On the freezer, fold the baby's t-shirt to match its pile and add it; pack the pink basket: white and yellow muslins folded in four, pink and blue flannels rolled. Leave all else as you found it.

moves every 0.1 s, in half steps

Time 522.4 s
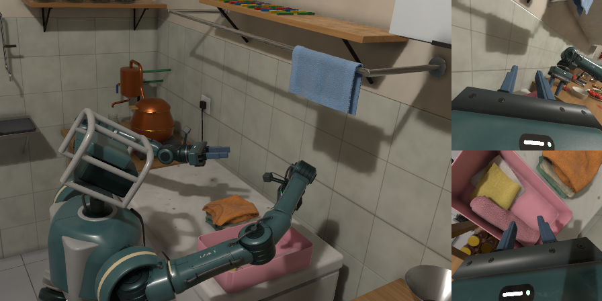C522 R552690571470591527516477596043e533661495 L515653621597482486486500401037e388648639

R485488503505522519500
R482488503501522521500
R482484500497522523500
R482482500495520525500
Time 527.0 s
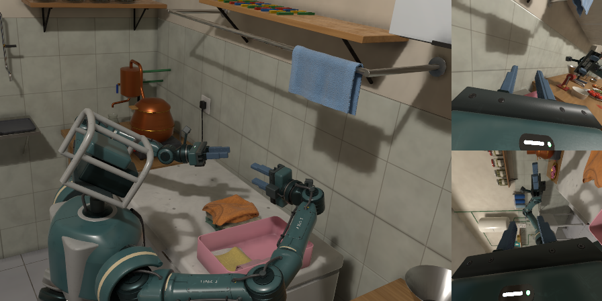C522 R533645564432501573515598513043e536667461 L515653621597482486486500401037e388648639

R487458494486498545500e494492485
R489452491484498554500e494490485
R492448491482496563500e494490482
R496442489477494572500e492486481
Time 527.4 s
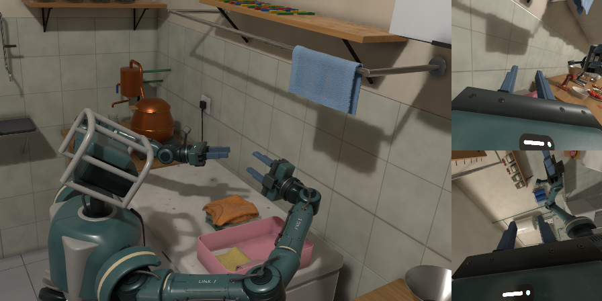C522 R531633562435479573468595498043e535665458 L515653621597482486486500401037e388648639

R502444488475490578500e492488481
R509446489473486584500e491490477
R517448488472484591500e491490477
R526452488470480597500e487490471
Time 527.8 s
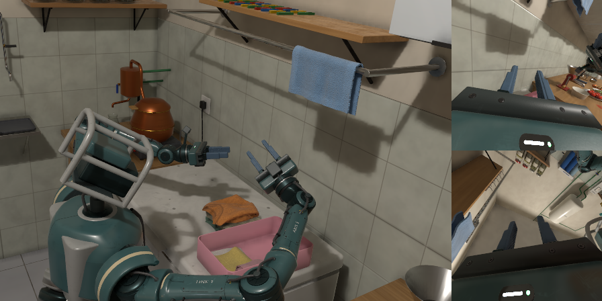C522 R533621559449455574418552475043e533663453 L515653621597482486486500401037e388647639

R534462487470474602500e487492471
R542472490470472605500e488492474
R548484493472468609500e486492473
R550496492475466612500e486492473
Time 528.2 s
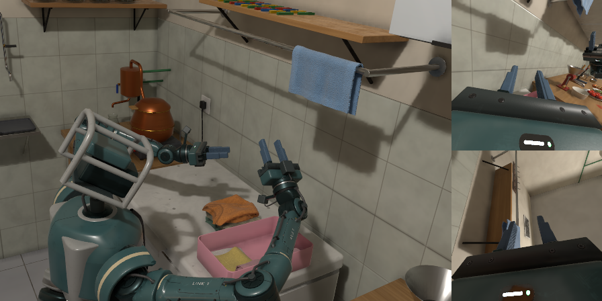C522 R543617557476440576417472452043e530661447 L515653621597482486486500401037e388648639

R552512494477464613500e486494470
R552524494480462616500e486496473
R548536495484464614500e486498473
R544546497487466611500e485498474
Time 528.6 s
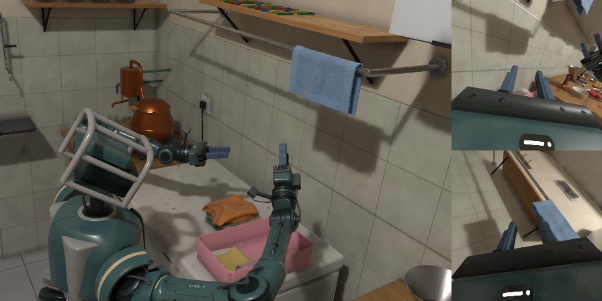C522 R553623556506444583484418445043e527660441 L515653621597482486486500401037e388647639

R537554496491466609500e486500476
R528560497493468606500e486500476
R518564497495472600500e487500479
R511564496498474594500e488502480
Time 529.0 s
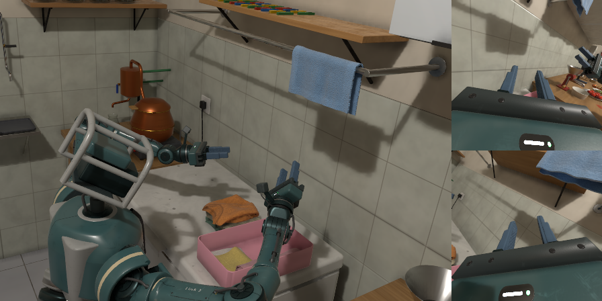C522 R558637555525461589559434454043e524660436 L515653621597482486486500401037e388648639

R505560497500478585500e490502484
R500554497502482577500e490500484
R494550498502484567500e492502488
R491542498500486557500
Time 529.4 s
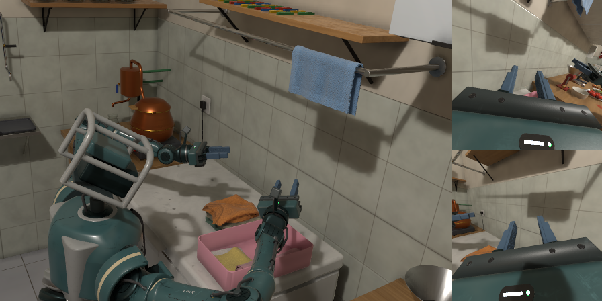C522 R558648555530475592591477464043e522660432 L515653621597482486486500401037e388648639

R491534498500490547500
R493524499500494534500
R496516499499496523500
R497508500501498511500
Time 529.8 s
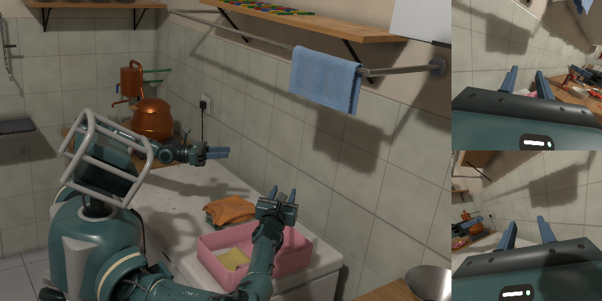C522 R556653554531483593595500469043e521661431 L515653621597482486486500401037e388648639

R500504500500498503500
R500502500
hold
hold
R500498500
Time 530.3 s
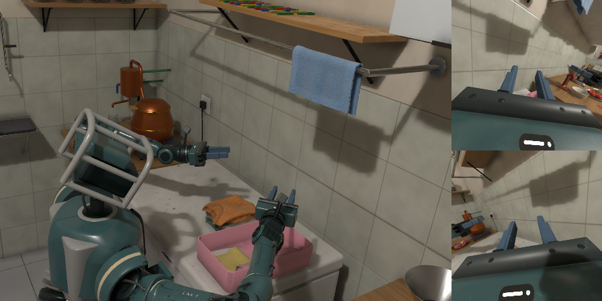C522 R556654554530483594595500469043e521662430 L515653621597482486486500401037e388648639

R500492500e497484500 L500494500e500494500
R500484500e499474502 L500484500e500484500
R500474500e500472500 L500474500e500474500
R500468500e500468500 L500468500e500466500
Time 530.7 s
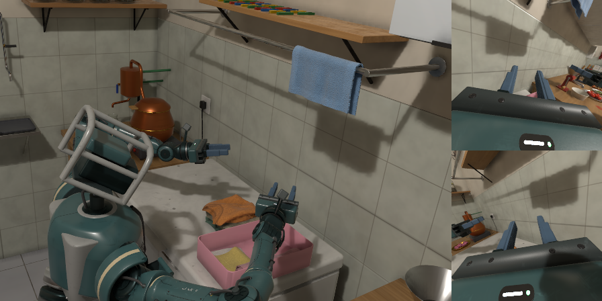C522 R556650554530483594595500469043e520657431 L515650621597482486486500401037e388644639

R500458500e500460500 L500458500e498460499
R500450500e499456502 L500450500e498458499
R500454500e499456502 L500452500e498460499
R500460500e500460500 L500458500e498460499
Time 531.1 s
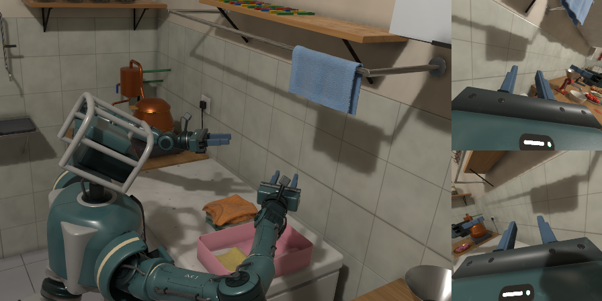C522 R556640554530483594595500469043e520648431 L515640621597482486486500401037e388635639

R500462500e500462500 L500462500e500462500
R500460500e500462500 L500462500e500462500
R500462500e500462500 L500464500e500462500
R500464500e500462500 L500464500e500462500
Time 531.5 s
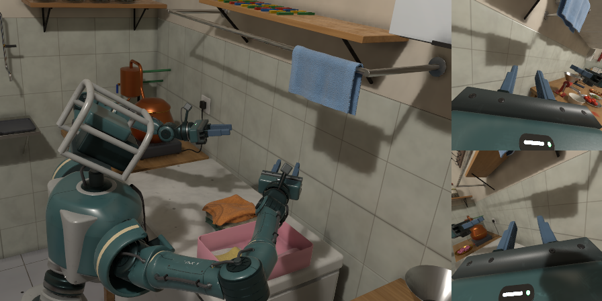C522 R556631554530483594595500469043e520639431 L515631621597482486486500401037e388627639

R500464500e500462500 L500464500e500462500
R499464502e500462500 L500464500e500462500
R499464502e500464500 L500464500e500464500
R500464500e500464500 L500464500e499464502
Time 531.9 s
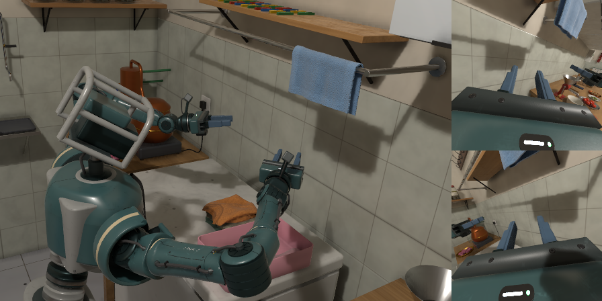C522 R556623555530483594595500469043e520631431 L515623621597482486486500401037e388619638

R501464498e501464498 L500462500e499462502
R500460500e500460500 L500460500e500460500
R500460500e500460500 L500460500e500460500
R500458500e500460500 L500460500e500460500
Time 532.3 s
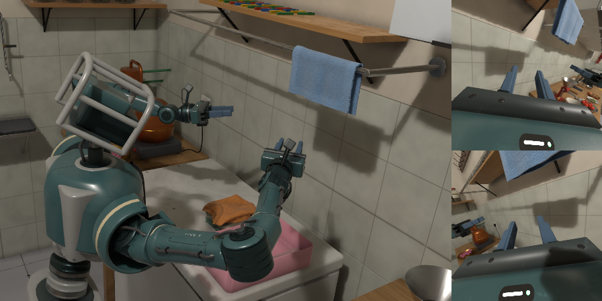C522 R556614555530483594595500469043e520622431 L515614621597482486486500401037e388610639

R500462500e500462500 L500462500e500462500
R500462500e500462500 L500462500e500462500
R500462500e500460500 L500460500e500460500
R500460500e500460500 L500460500e500458500
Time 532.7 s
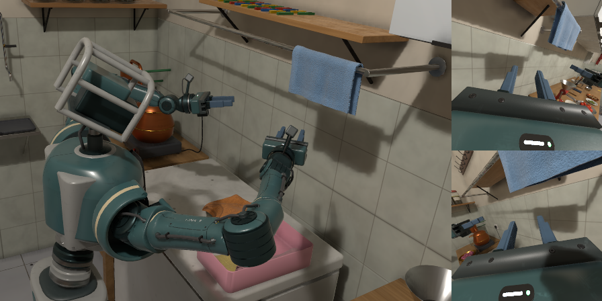C522 R556606555530483594595500469043e520614431 L515606621597482486486500401037e388601639

R500460500e500460500 L500460500e500460500
R500460500e500460500 L500462500e500460500
R500460500e500460500 L500460500e500460500
R500462500e500460500 L500462500e500460500
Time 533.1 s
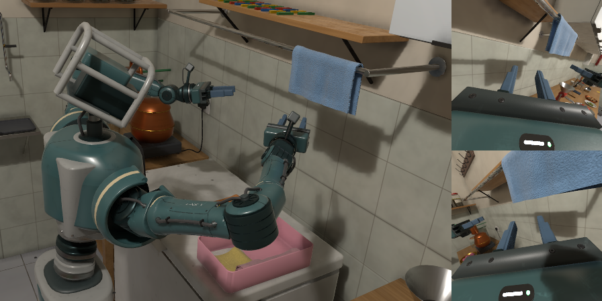C522 R556597555530483594595500469043e520605431 L515597621597482486486500401037e388593639

R500464500e500462500 L500464500e500462500
R500468500e501466498 L500468500e502464501
R500478500e503472500 L500476500e500468503
R500486500e501482498 L500486500e500480503
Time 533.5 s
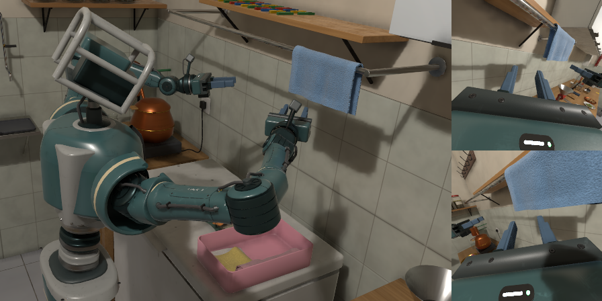C522 R556590554530483594595500469043e521597431 L515590621597482486486500401037e388585639

Re500494500
hold
hold
hold
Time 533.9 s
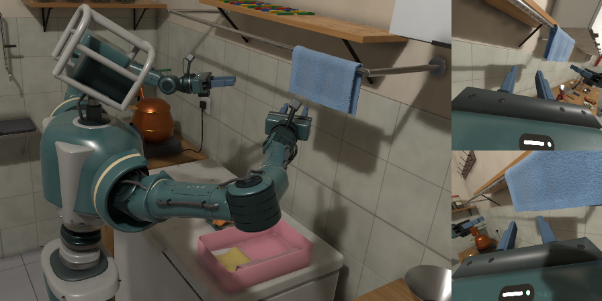C522 R556590554530483594595500469043e521597431 L515590621597482486486500401037e388584639

hold
L498498499508500499504e497504503
L497500497517498498506e496510505
L496500499521496497500e496512505
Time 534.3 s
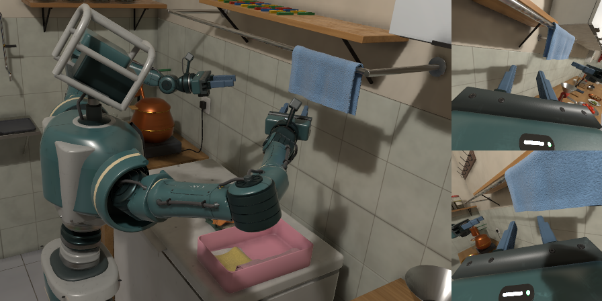C522 R556590555530483594595500469043e521597431 L514590621597483486487508401043e388585640

L497500497521496497503e495514506
L497498497521496497500
L497498497520498498500e496512505
L498500499511498499500
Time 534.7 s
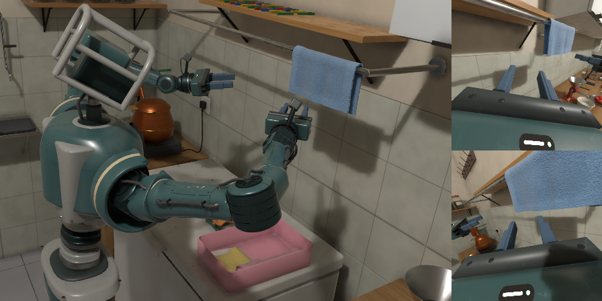C522 R556590554530483594595500469043e521597431 L513590620597483486490523403046e387587640

hold
hold
hold
L499498504498500499500
L494500516484500497500
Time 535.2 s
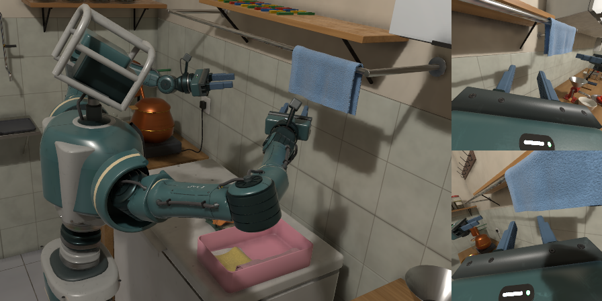C522 R556590554530483594595500469043e521597431 L513590621597482486490522403046e387588641

L489502535461500494500
L482504553446500490500
L479504557446500487500
L482504544461500491500
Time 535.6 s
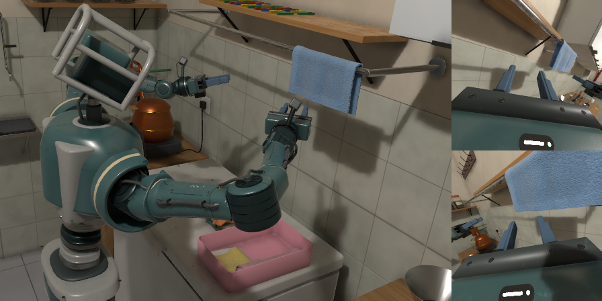C522 R556590555530483594595500469043e521597431 L509591632596471495490486401046e383598644

L491502521481500495500
hold
hold
hold
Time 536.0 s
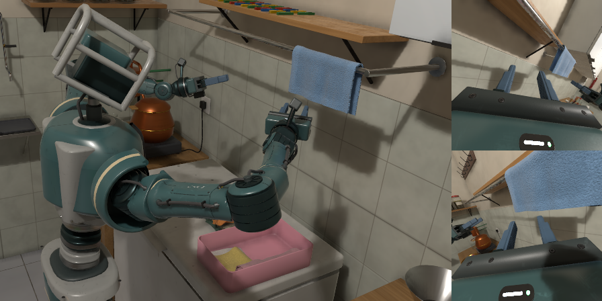C522 R556590554530483594595500469043e521597431 L509591633595469496490482402046e382601644

L494496498514500496500
L490492497529498490500
L490492497533496488500
L489492494531498487500
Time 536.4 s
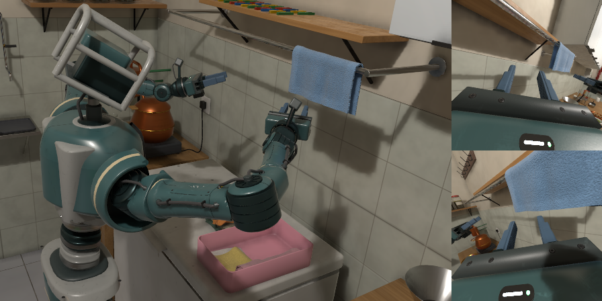C522 R556590555530483594595500469043e521597431 L507589632593464491491502400046e381602645

L489492494531498487500
L488492495534498487500
L490492497534498487500
L490492497531496487500
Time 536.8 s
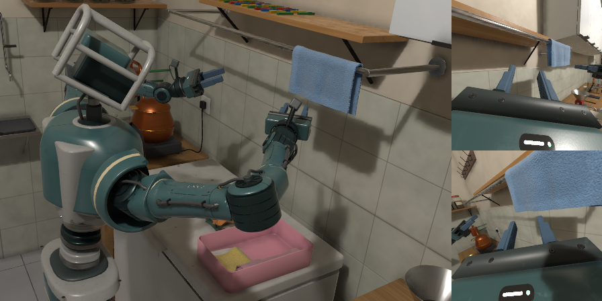C522 R556590555530483594595500469043e521597431 L504588631589458483495528404046e381603645

L491492495531496487500
L490490497531498487500
L488490495533498488500
L489492494530498489500
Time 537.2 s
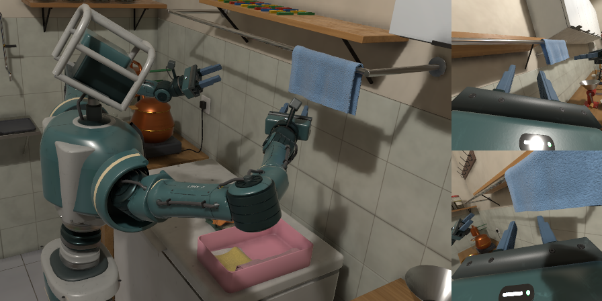C522 R556590555530483594595500469043e521597431 L502586630586456474500551414046e380603645

L494496498519498492500
hold
L500498500
hold
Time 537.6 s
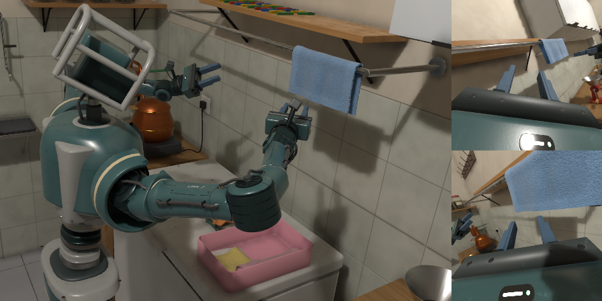C522 R556590554530483594595500469043e521597431 L502585630585455472502555417046e380603645

hold
hold
L472504493504500498500
L448506488511500496500
L446504490513500497500e449524486
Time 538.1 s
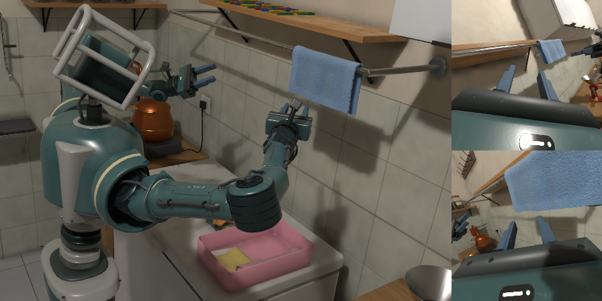C522 R556590554530483594595500469043e521597431 L496586629584455471503558419046e374608644

L458504491510502498500e463502485
L468504489507502498500e469488485
L468506489508502499500e470484483
L464504491511500499500e470482480
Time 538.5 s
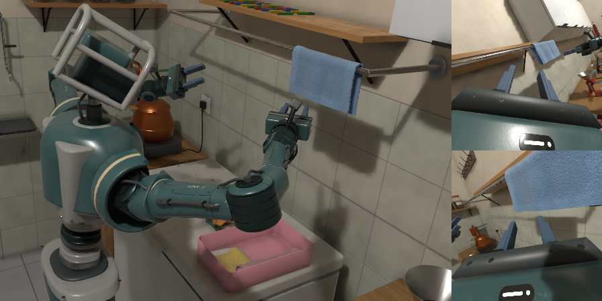C522 R556590554530483594595500469043e521597431 L488587626584456467503564423046e367607640

L462504489511500496500e471478479
L463506488514500496500e472474477
L466506488513500497500
L468506489513502497500
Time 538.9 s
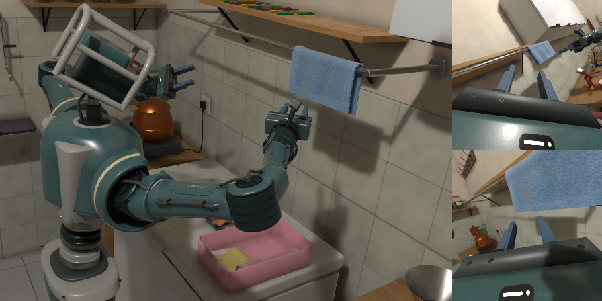C522 R556590554530483594595500469043e521597431 L479588624583458463505571430046e360601635

L472506490514502496500
L476504491514500496500
L481504492513500497503
L485504493513500497500
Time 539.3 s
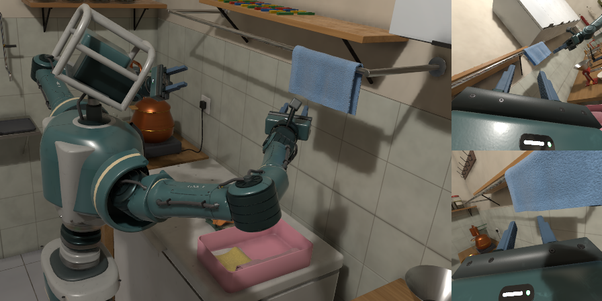C522 R556590554530483594595500469043e521597431 L474589622581460458506577437049e357595631

L489504494514502496500
L494504495514502496500
L497504497511500496500
L503504497
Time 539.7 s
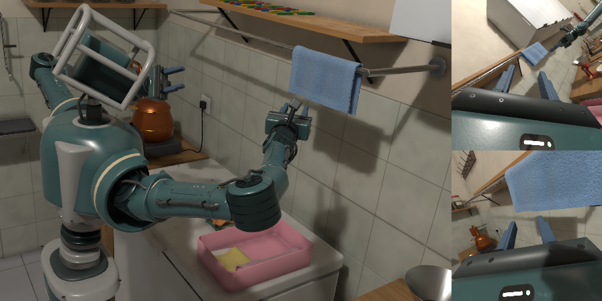C522 R556590555530483594595500469043e521597431 L472590621580461454508583445049e357594630

L508502494498498499500
L513502490494498498500
L521502487493498496500
L528504484493498496500
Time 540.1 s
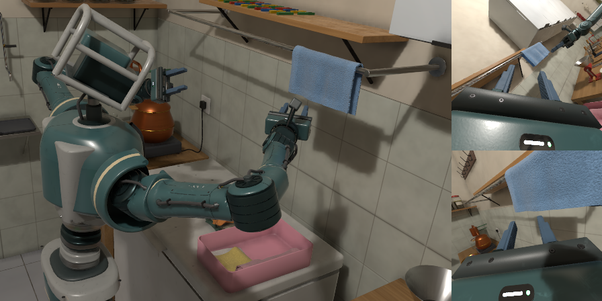C522 R556590554530483594595500469043e521597431 L475591619580459456511581442049e358599633

L534504481494500498500
L536504478494500498500
L537504481494498498500e537646533
L543502486494496498500e555658525
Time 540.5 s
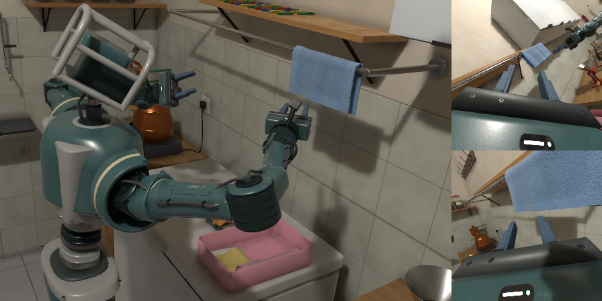C522 R556590554530483594595500469043e521597431 L483592614579455459513578439049e364622640

L546498486494498498500e566608518
L530498489e544544510
L511500493e513510503
hold
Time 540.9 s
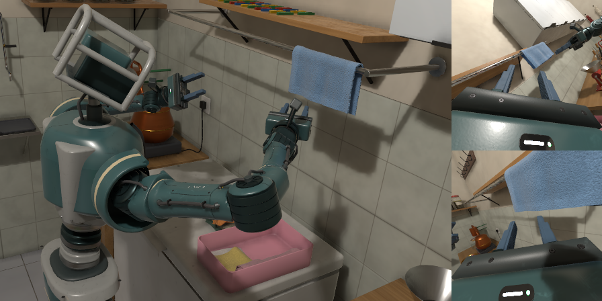C522 R556590554530483594595500469043e521597431 L490591612579453461514576437049e374637643

L497502500
hold
hold
hold
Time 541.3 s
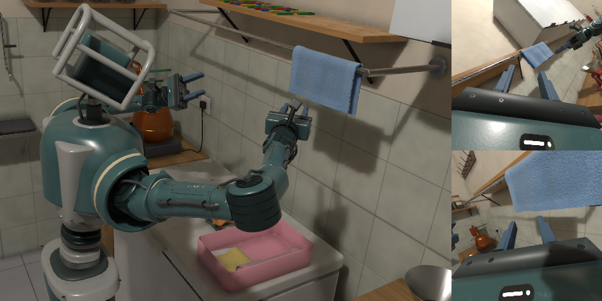C522 R556590554530483594595500469043e521597431 L489592612579453461514576437049e373636643

B500496500
B500490500
B500483500
B500477500
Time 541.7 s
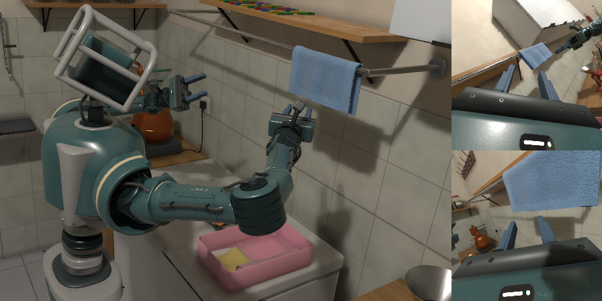C522 R559590550530483594595500469043e523597427 L492592608579453461514576437049e375636640

B500473500
B500470500
B500467500
B500466500
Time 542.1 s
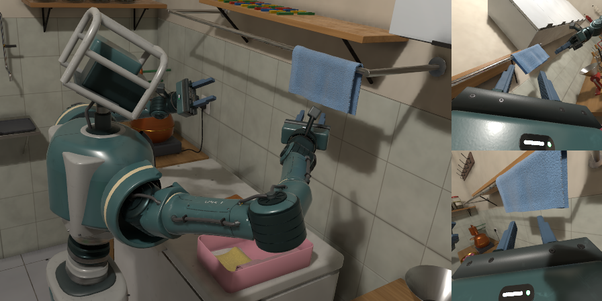C522 R566590539530483594595500469043e530597416 L499592596579453461514576437049e382636628

B500466500
B500468500
B500472500
B500476500
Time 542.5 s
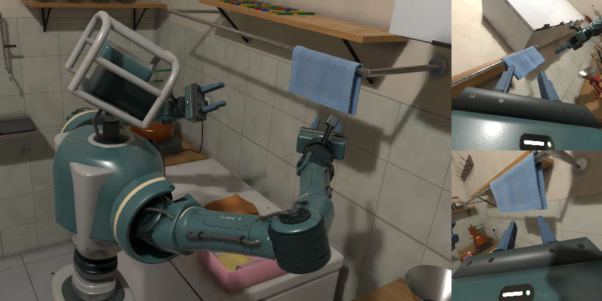C522 R573590527530483594595500469043e537597404 L506591584579453461514576437049e390636616

B500482500
B500487500
hold
hold
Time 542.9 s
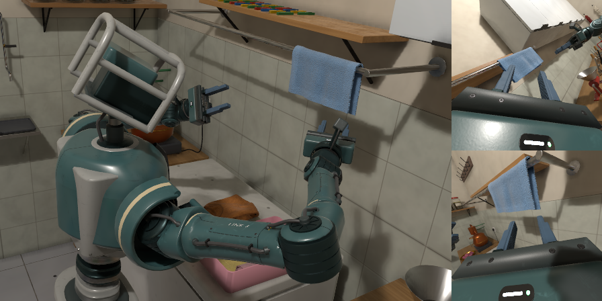C522 R576590523530483594595500469043e540597399 L509591580579453461514576437049e393636611

hold
hold
hold
R502500501 L512496502492500504500
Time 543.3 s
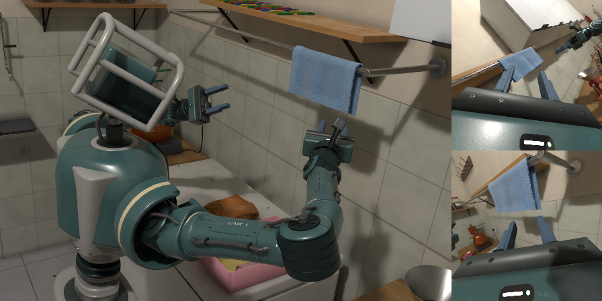C522 R576590523530483594595500469043e540597399 L509591581579453461514576436049e393636612

R502498507500500500503 L523494506485500506500e523510506
R505496509 L526494509482502506500e528510507
R504496508 L528494507481502508500e529514506
R502498507 L526496506481500508500e527516504
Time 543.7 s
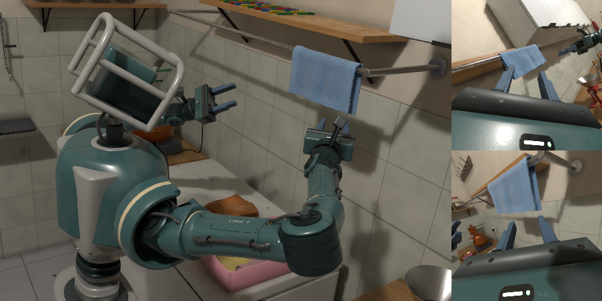C522 R576589525530483594595500469046e541596401 L514590583581452466510568427049e399639613

R504498508 L525496508482500506500e532518503
R505498507 L526496509484500507500e533524501
R504496508 L526494509484500507500e535532498
R504498508 L526494506482500506500e542544493
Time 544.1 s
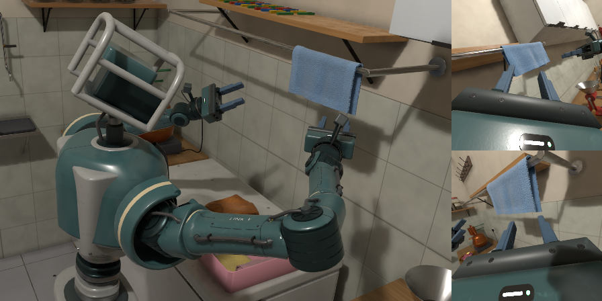C522 R577588527530483594595500469046e542595403 L521589584584452473506557418049e406644613

R504498508 L525496505481500508500e552562484
R505498507 L525498505482502509500e563576474
R503496505 L525498508484502507500e568576468
R502496507 L525498508484500510500e564556470
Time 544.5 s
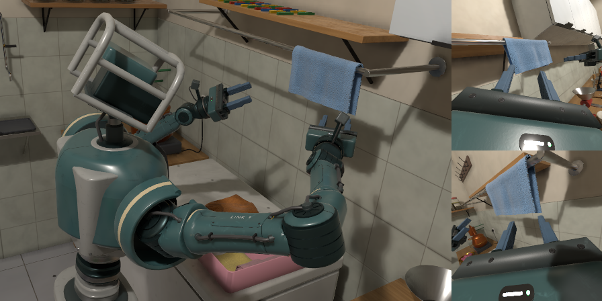C522 R578588528530483594595500469046e542594404 L526588586586454478502545411049e419659608

R502496507 L525498508484500513500e558538473
R504496508 L523496506485502511500e558532473
R504498508 L525496505485502511500e558526473
R504498508 L525498505484502513500e558520473
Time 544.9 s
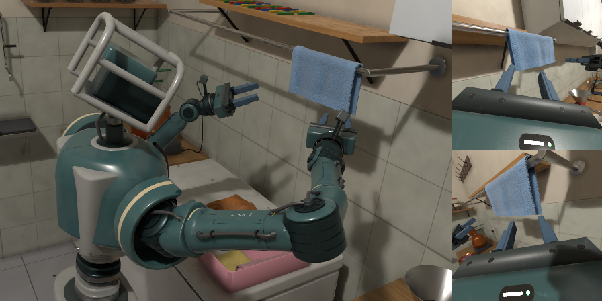C522 R579587530530483594595500469046e543593406 L532588587590460482497535406049e432666603

R502498507500500500503 L525498505486502514500e557516475
R502498507 L525498505487502513500e557510475
R504496508 L525498505485502511500e556508473
R505498507 L523498503485502511500e553504474
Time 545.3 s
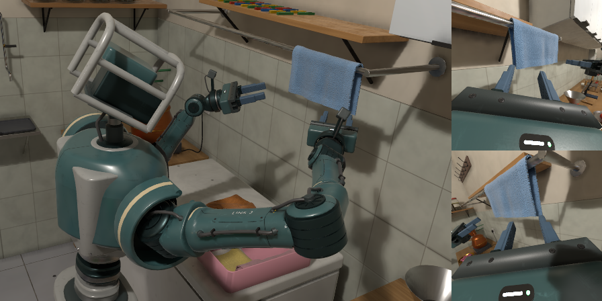C522 R579586532530483594595500469049e543592408 L537587588593467484492524403049e444669597

R505498507 L523500503486502514500e551500472
R504496508 L524498502486502514500e553496471
R504496508 L526498503485502511500e551494472
R502498507 L525498505485502511500e549494473
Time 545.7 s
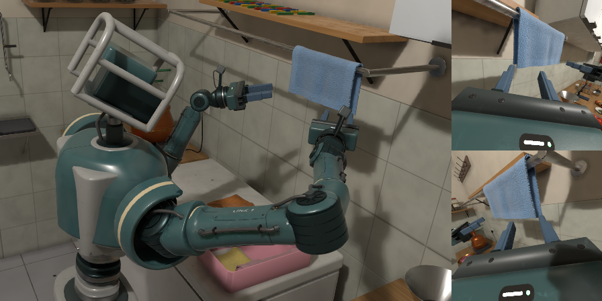C522 R580586533530483594595500469049e544591410 L542587589596475486489512401049e455668591

R502498507 L523500503486502514500e550490471
R504496508 L523500501486504514500e548488470
R504496508 L522500502485502511500e541488472
L514500501492500506500e525492482
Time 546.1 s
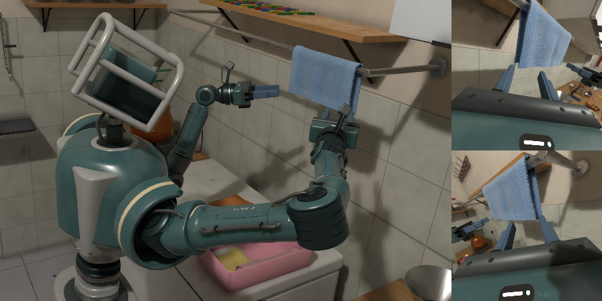C522 R581585535530483594595500469049e545591411 L547587589597482486486500401049e466666585

hold
L500500500500500500500
hold
hold
R502500507 L506498499e508498494
